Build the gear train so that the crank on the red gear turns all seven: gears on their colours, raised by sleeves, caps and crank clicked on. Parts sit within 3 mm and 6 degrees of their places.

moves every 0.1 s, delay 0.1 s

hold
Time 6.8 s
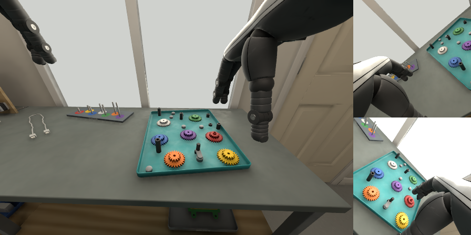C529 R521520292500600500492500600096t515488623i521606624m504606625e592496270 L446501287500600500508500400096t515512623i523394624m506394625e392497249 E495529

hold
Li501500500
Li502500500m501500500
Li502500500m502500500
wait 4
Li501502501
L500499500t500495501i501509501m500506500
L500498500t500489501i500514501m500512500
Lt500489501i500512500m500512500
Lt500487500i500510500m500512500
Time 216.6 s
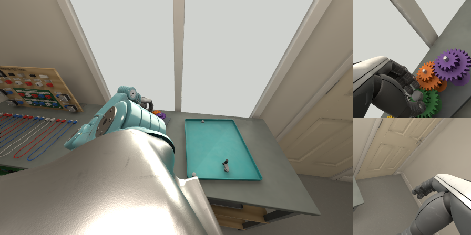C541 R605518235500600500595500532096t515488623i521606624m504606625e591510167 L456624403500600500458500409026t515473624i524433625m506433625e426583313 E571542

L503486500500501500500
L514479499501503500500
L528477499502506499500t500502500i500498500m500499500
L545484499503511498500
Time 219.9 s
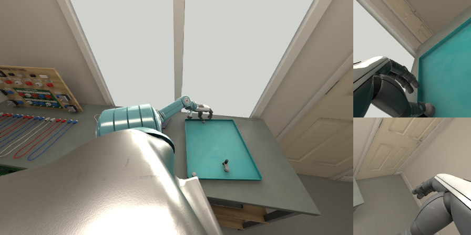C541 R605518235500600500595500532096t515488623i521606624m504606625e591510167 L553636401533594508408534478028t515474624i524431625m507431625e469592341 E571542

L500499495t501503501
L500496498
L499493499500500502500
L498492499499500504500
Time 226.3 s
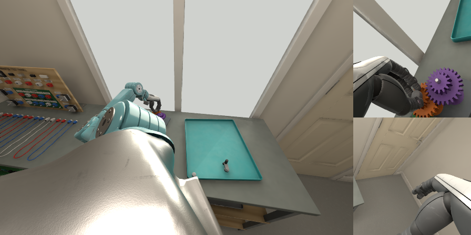C541 R605518235500600500595500532096t515488623i521606624m504606625e591510167 L468622406500600500436500423011t515465624i524439625m506440625e429582321 E571542

hold
Lt499492498i499504499m500504498
Lt500497500i500502500m499502500
L500499500t501501500i501499500m499499500
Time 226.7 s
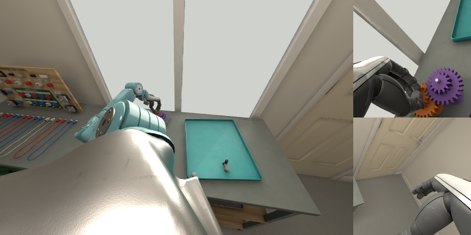C541 R605518235500600500595500532096t515488623i521606624m504606625e591510167 L468622406500600500436500423012t514466624i523439625m506439624e429582321 E571542

Lt501502500i500498500m500498500
L500499500t500502500i500497500m500497500
L500499500t500502500i500496500m500497500
Lt500505500i500495500m500495500
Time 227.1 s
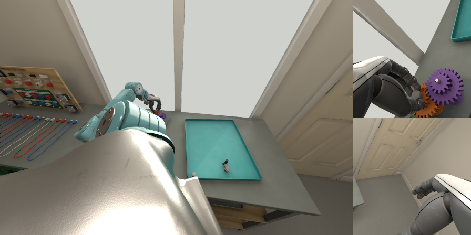C541 R605518235500600500595500532096t515488623i521606624m504606625e591510167 L468622406500600500436500423016t515469625i524437625m506437625e429582321 E571542

Lt500505500i500497500m500497500
hold
Lm501499501
L500499500
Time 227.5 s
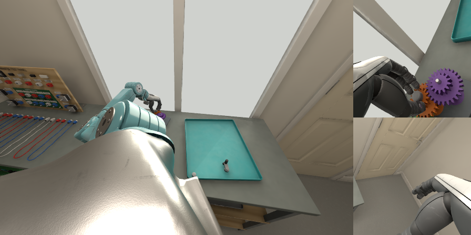C541 R605518235500600500595500532096t515488623i521606624m504606625e591510167 L468621406500600500436500423025t515473625i524433625m506433625e429582321 E571542

L501493499i500499500
L502486496500501500500
L509483484501506499500
L517485471502511498500t500502500i500499500m500499500
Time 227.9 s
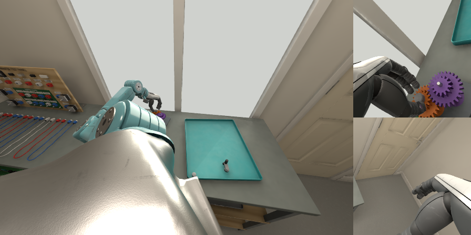C541 R605518235500600500595500532096t515488623i521606624m504606625e591510167 L469617405500600500435500424026t515474625i524432625m507432626e429581321 E571542

L525493458502515497500
L530500449503519496500
L532505445503522496500
L533507444502524495500
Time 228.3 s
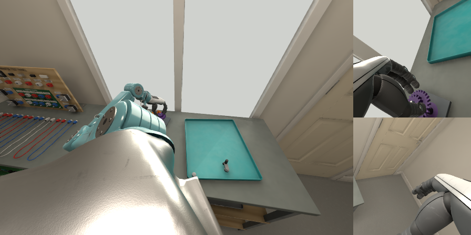C541 R605518235500600500595500532096t515488623i521606624m504606625e591510167 L480615386505600504419507441029t515475625i524432625m507431626e426584312 E571542

L533508444502525495500
L532507445502525494500
L532507445501525493500
L533507446500526493500
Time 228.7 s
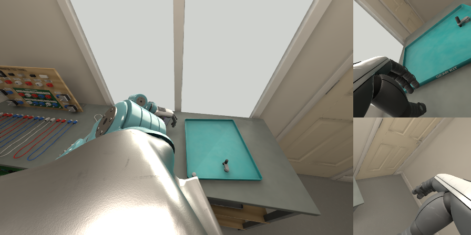C541 R605518235500600500595500532096t515488623i521606624m504606625e591510167 L494618363514599505405515473029t515476625i524432625m507431626e425588300 E571542

L533507446500526494500
L533507446499526494500
L533508446499525494500
L533508446498525494500
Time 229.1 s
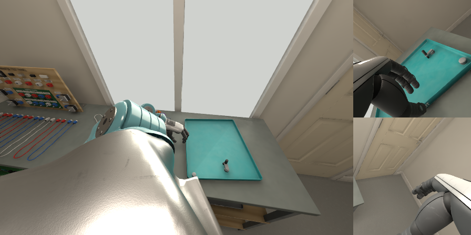C541 R605518235500600500595500532096t515488623i521606624m504606625e591510167 L508621340523597498403523509029t515476625i524432625m507431626e426590295 E571542

L533507446498524494500
L533508447498522494500
L530512452498519495500
L525515460498515497500
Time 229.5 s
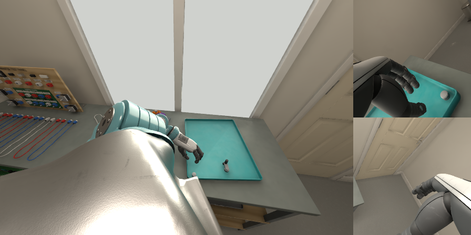C541 R605518235500600500595500532096t515488623i521606624m504606625e591510167 L522624317529595488414531539029t515476625i524432625m507431626e430594296 E571542

L516517474498510498500
L507516488
L502510497
L500503499500501500500
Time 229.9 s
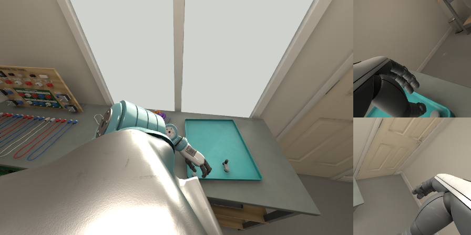C541 R605518235500600500595500532096t515488623i521606624m504606625e591510167 L528631307529594482420534549029t515476625i524432625m507431626e434598297 E571542

L500500500
hold
L500501500
L500505500
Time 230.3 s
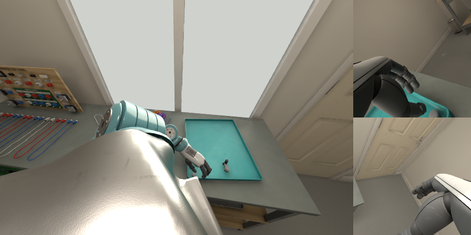C541 R605518235500600500595500532096t515488623i521606624m504606625e591510167 L528631307529594482420534550029t515476625i524432625m507431626e434598297 E571542

L500510500
L500510500
L500508500
L501506500
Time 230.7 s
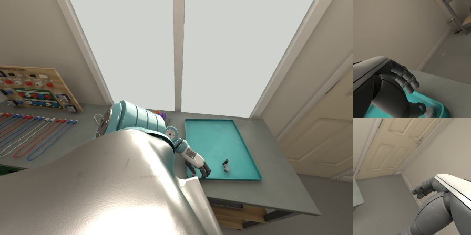C541 R605518235500600500595500532096t515488623i521606624m504606625e591510167 L528634307529594482420534550029t515476625i524432625m507431626e435599296 E571542

L501505501
L501503505
L502503509
L504502513
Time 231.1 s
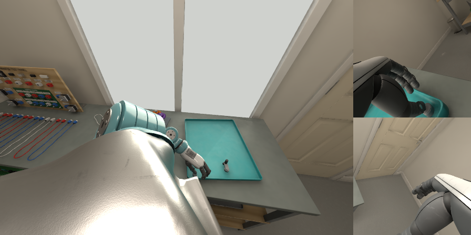C541 R605518235500600500595500532096t515488623i521606624m504606625e591510167 L528636309529594482420534550026t516473624i524432625m507431626e436599298 E571542

L504502515t500504501
L504502514t499505501
L503501512
L502499507t498506501e504503503
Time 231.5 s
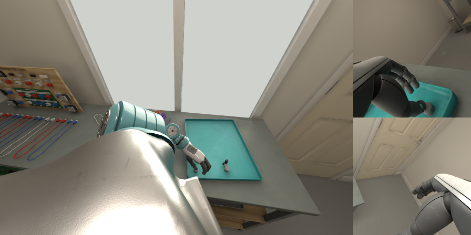C541 R605518235500600500595500532096t515488623i521606624m504606625e591510167 L530636314529594482420534549026t516472624i524432625m507431626e437600301 E571542

L501496503t498506501
L500494501501499501500
L498493501502500504500t499501500
L496495502505500509500t500498499
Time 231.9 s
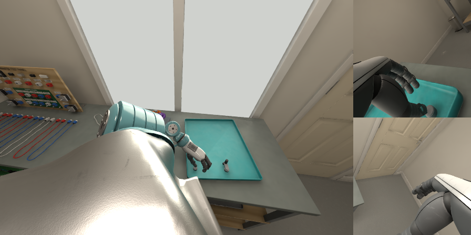C541 R605518235500600500595500532096t515488623i521606624m504606625e591510167 L530634315528595483419532549032t515478625i524432625m507431626e438600302 E571542

L494498503508500513500
L494502503510500515500
L494504503509500515500
L495506502507500512500
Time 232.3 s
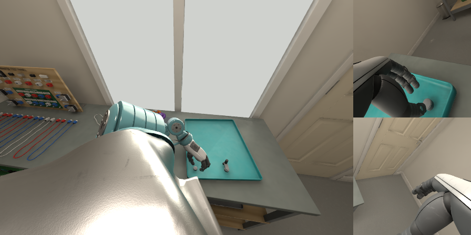C541 R605518235500600500595500532096t515488623i521606624m504606625e591510167 L527634317509599495415511552029t515476624i524432625m507431626e438598309 E571542

L497507501505500507500
L499505501502500503500
hold
hold
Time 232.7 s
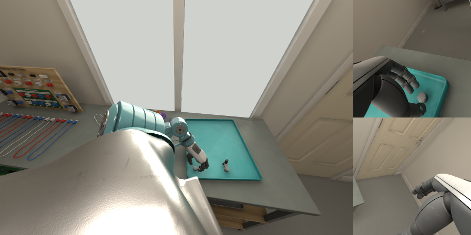C541 R605518235500600500595500532096t515488623i521606624m504606625e591510167 L525636317500600500415500552029t515476624i524432625m507431626e439597313 E571542

hold
L500503499
L500507498
L500510498
L500510499
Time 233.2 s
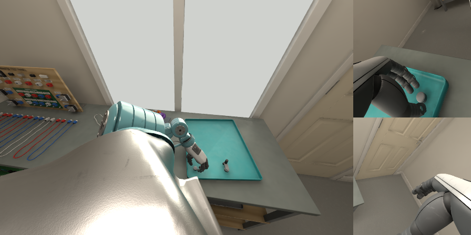C541 R605518235500600500595500532096t515488623i521606624m504606625e591510167 L525637317500600500415500552029t515476624i524432625m507431626e439598312 E571542

L500507500
hold
hold
Lt500498500i500502500m500503500
Lt500493500i500508500m500509500
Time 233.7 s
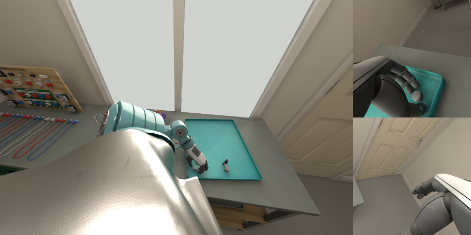C541 R605518235500600500595500532096t515488623i521606624m504606625e591510167 L526640317500600500415500552029t515476624i524432625m507432625e439598311 E571542

Lt500489500i500511500m500511500
Lt500490500i500505500m500506500
Lt500497500i499505500m500504500
Li499502499m500502499
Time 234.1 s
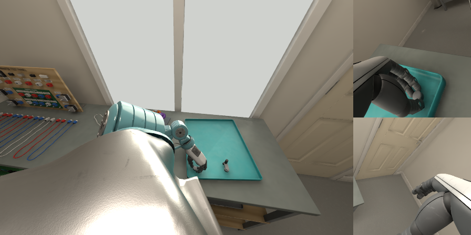C541 R605518235500600500595500532096t515488623i521606624m504606625e591510167 L525640317500600500415500552014t515468625i524439626m507440626e439598311 E571542

Lt501493497i499506498m499505497
Lt502486495i499507497m499507496
Lt502485495
Li498508498m500506498
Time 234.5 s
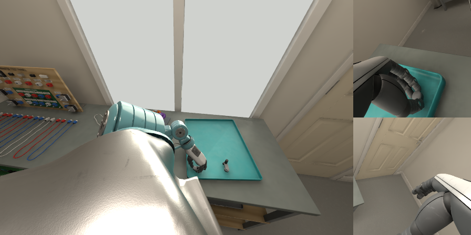C541 R605518235500600500595500532096t515488623i521606624m504606625e591510167 L525640317500600500415500552011t515468624i524441625m506442624e439598311 E571542

Lt501486496
hold
hold
L499494501
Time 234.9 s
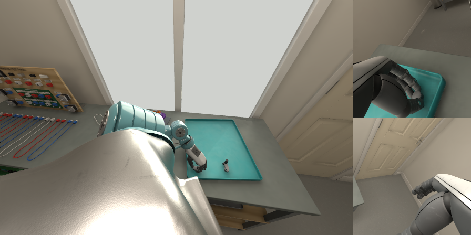C541 R605518235500600500595500532096t515488623i521606624m504606625e591510167 L525640317500600500415500552011t515467624i524441626m506442625e439598311 E571542

L497486505500498500500
L490478516500493500500e492495499
L482475529500487500500
L475477540500481500500
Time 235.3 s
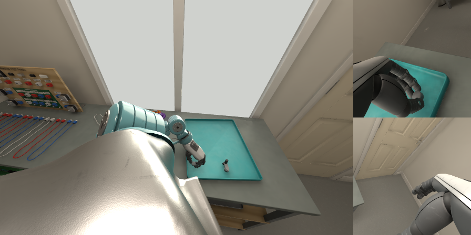C541 R605518235500600500595500532096t515488623i521606624m504606625e591510167 L522633322500600500411500546011t515467624i524440626m506442625e438597312 E571542

L470481548500476500500
L468484551500473500500
L469486551500473501500e492496490
L470487549500473501500
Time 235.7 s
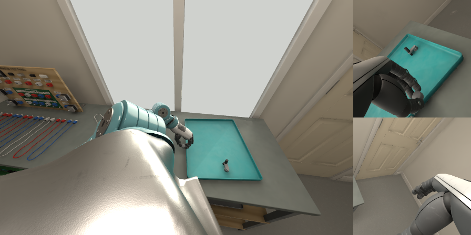C541 R605518235500600500595500532096t515488623i521606624m504606625e591510167 L510625342501600500401501513011t515467624i524440626m506442625e431592308 E571542

L471487548501473501500
L471487548501472501500
L471487548500472500500t500486496
L470487549500473500500
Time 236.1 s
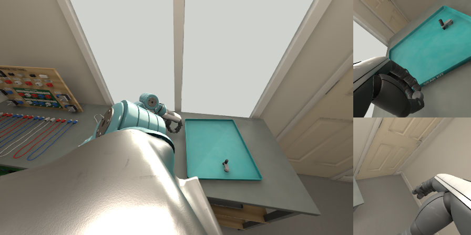C541 R605518235500600500595500532096t515488623i521606624m504606625e591510167 L496619365500600499405500468011t515467624i524440626m506442625e430591307 E571542

L470486549501473501500
L469486551501473501500
L469487551501474500500
L472493546501478500500
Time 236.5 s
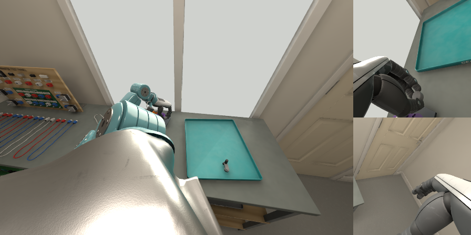C541 R605518235500600500595500532096t515488623i521606624m504606625e591510167 L485613383500600499421500438011t515467624i524440626m506442625e430589311 E571542

L478500538501483501500
L487508524500490501500
L494512511
L499510503501499501500
